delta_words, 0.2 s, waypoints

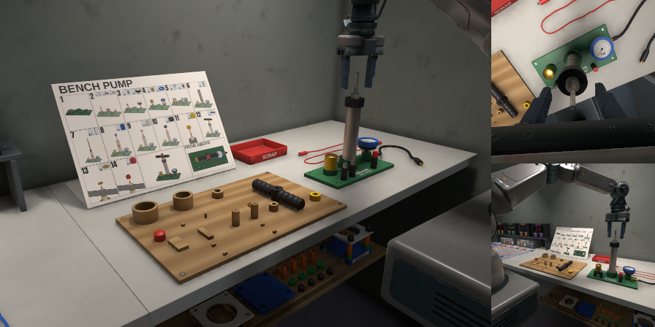R 293 148 1019, 0 100 1, 95 0 31, 61. Base. Camera 386, 0 34 94, 100 0 0

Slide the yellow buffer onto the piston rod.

R right 3 up 43 near 4 ccw 1
